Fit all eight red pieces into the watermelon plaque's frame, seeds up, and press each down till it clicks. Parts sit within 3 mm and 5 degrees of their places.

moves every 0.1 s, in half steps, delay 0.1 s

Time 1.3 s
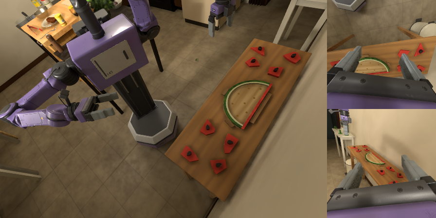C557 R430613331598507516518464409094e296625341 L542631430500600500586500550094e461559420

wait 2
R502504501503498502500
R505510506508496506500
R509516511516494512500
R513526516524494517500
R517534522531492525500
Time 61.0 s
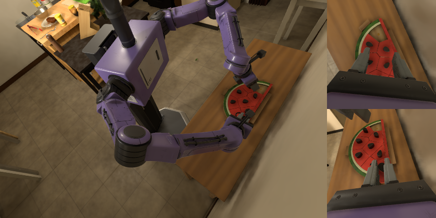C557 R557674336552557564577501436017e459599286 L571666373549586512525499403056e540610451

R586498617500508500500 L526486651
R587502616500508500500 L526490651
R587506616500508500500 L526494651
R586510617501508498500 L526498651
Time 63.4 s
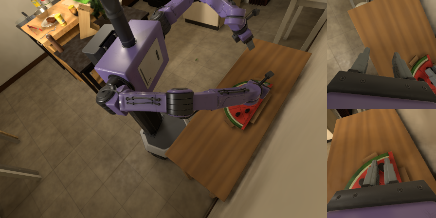C557 R591685381558556559571501429017e489614323 L582663433548587512525499403056e522614504

hold
hold
R500510500
R502520501
R502528501
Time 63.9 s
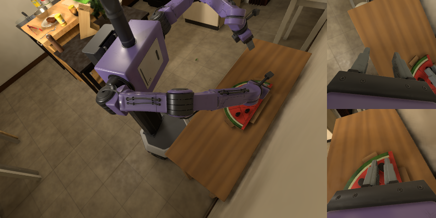C557 R591685381558556559571501429017e489614324 L582663433548587512525499403056e522614504

R503534500499500502500
R503536500
R503530500
R500516500e500502500
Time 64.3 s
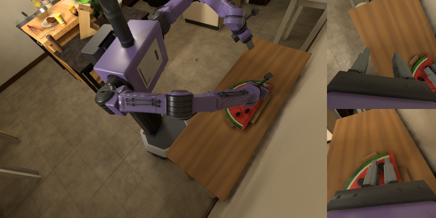C557 R591686381559555559571500430017e489617323 L581663433549586512525499403056e522614504

R500502500 L507504500
R500498500
R500496500498502503523
R500494500
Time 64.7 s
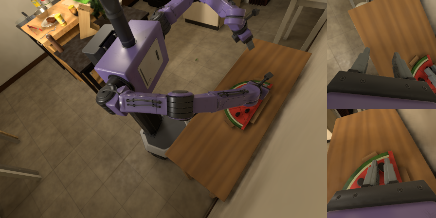C557 R591686381558556559571500430017e489616322 L582663434548587512525499403056e522614504

R500488500
R497470500
R496446499
R488418499
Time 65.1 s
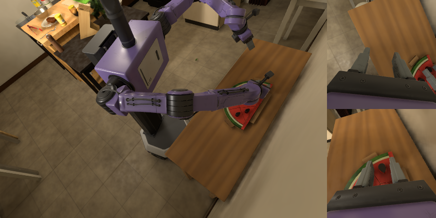C557 R591684381558557558570500429040e489614323 L582663433548587512525499403056e522614504

R477400498500500500517
R460396498
R441404497
R420424495
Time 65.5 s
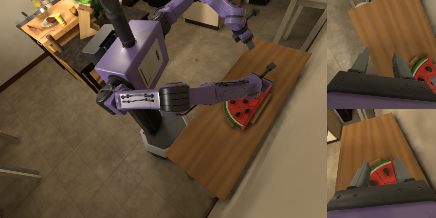C557 R588670381559557558570500429057e486602321 L582663434548587512525499403056e522614504

R406448495
R407474496
R422492496
R450502499
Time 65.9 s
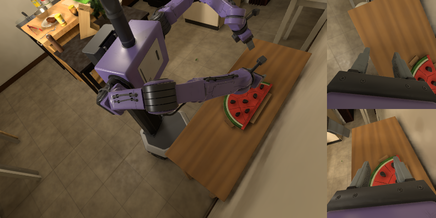C557 R575660380559557558570500428057e477589314 L582663434548587512525499403056e522614504

hold
hold
R497500500500498500500
hold
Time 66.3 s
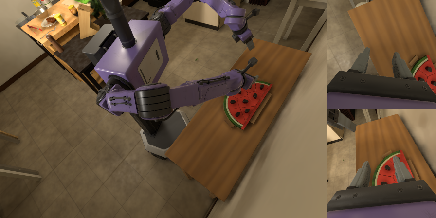C557 R569661380559557558570500429057e474587310 L582663433548587512525499403056e522614504

hold
hold
hold
hold
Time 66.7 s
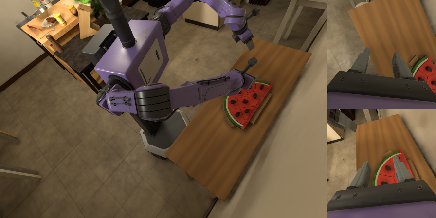C557 R568660380558557558571500429057e474587310 L582663433548587512525499403056e522614504

hold
hold
hold
hold
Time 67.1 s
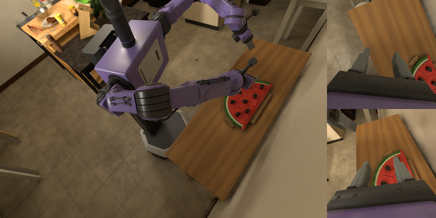C557 R568660380558557558571500429057e474587310 L582663433548587512525499403056e522614504

hold
hold
hold
hold
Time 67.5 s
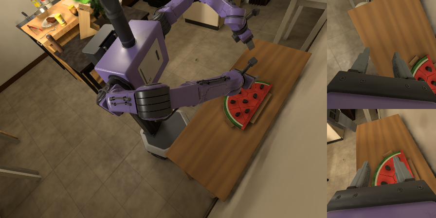C557 R568661380558557558571500429057e474587310 L582663433548587512525499403056e522614504

done
